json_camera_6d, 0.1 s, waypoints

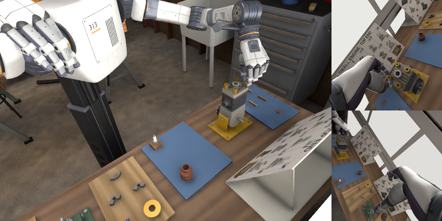R -220 -95 401, 11 74 66, 91 20 -37, 96, tips 15 -12 123, 21 106 124, 4 106 125, -13 107 122, -28 104 102. L 279 -103 745, 10 74 67, -12 -66 74, 8, tips 15 -30 124, 15 -64 126, 7 -44 74, -9 -41 63, -21 -39 59. Base. Camera 668, -10 -74 -67
{"right": {"position": [-0.220, -0.095, 0.401], "rotation": [0.408, -0.642, 0.649, 0.907, 0.203, -0.369], "gripper": 0.096, "thumb": [0.015, -0.012, 0.123], "index": [0.021, 0.106, 0.124], "middle": [0.004, 0.106, 0.125], "ring": [-0.013, 0.107, 0.122], "little": [-0.028, 0.104, 0.102]}, "left": {"position": [0.279, -0.103, 0.745], "rotation": [-0.988, 0.153, -0.018, -0.115, -0.659, 0.743], "gripper": 0.008, "thumb": [0.015, -0.030, 0.124], "index": [0.015, -0.064, 0.126], "middle": [0.007, -0.044, 0.074], "ring": [-0.009, -0.041, 0.063], "little": [-0.021, -0.039, 0.059]}, "base": [0.000, 0.000, 0.000]}

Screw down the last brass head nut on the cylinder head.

{"right": {"position": [-0.220, -0.096, 0.402], "rotation": [0.408, -0.642, 0.649, 0.907, 0.203, -0.370], "gripper": 0.096, "thumb": [0.015, -0.012, 0.123], "index": [0.021, 0.106, 0.124], "middle": [0.004, 0.106, 0.125], "ring": [-0.013, 0.107, 0.122], "little": [-0.028, 0.104, 0.102]}, "left": {"position": [0.279, -0.105, 0.743], "rotation": [-0.807, 0.453, -0.378, -0.582, -0.502, 0.640], "gripper": 0.007, "thumb": [0.015, -0.030, 0.124], "index": [0.015, -0.063, 0.126], "middle": [0.007, -0.044, 0.074], "ring": [-0.010, -0.041, 0.066], "little": [-0.022, -0.039, 0.060]}, "base": [0.000, 0.000, 0.000]}
